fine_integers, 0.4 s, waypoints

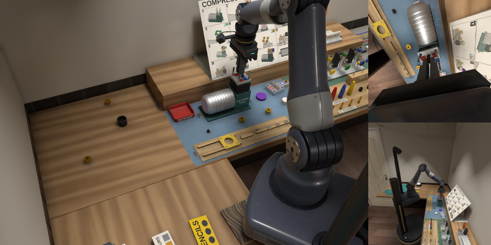R 380 -360 172, 0 0 -100, 77 -63 0, 6. Base. Camera 79 685 964, 32 -63 -71, -89 -46 1
37966,-36001,17195,-28380,-13442,-69,629,0,0,0

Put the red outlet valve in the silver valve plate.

37995,-35949,16057,-28404,-13475,-41,521,65,54,-1
